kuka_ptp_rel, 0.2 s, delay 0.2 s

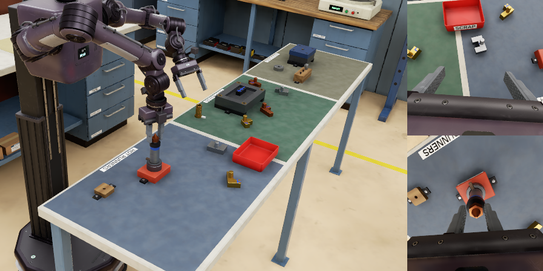R joints 121 21 -133 105 -54 21 -159, 470 -114 157, -1 0 -100, 53 85 -1, 33. L joints 22 74 -22 130 -63 -23 -78, 478 234 200, 57 -24 -79, -40 -92 0, 110. Torso joints 802. Base. Camera 1049 -1357 964, -27 83 -50, 93 35 8

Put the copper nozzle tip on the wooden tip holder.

R: PTP_REL {A1 -2.37, A2 1.74, A3 3.30, A4 -0.60, A5 -3.49, A6 -1.38, A7 18.73}
L: PTP_REL {A1 0.08, A2 -0.09, A3 -0.04, A4 0.00, A5 -0.09, A6 -0.06, A7 0.03}
